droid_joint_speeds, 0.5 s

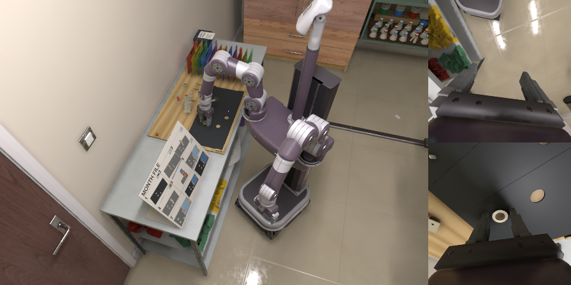R joints 64 7 59 98 26 16 -100, 214 -444 27, 12 2 -99, -19 98 0, 44. L joints 7 18 24 108 0 30 -7, 403 228 113, 0 0 -100, 0 100 0, 94. Torso joints 685. Base. Camera 885 560 1482, -34 -47 -81, -76 65 -6

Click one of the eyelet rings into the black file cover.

[-0.12, 0.14, -0.34, 0.20, -0.59, -0.01, 0.70, 0.53, 0.00, 0.00, 0.00, 0.00, 0.00, 0.00, 0.00, 0.00, 0.000, 0.000, 0.000, 0.000]
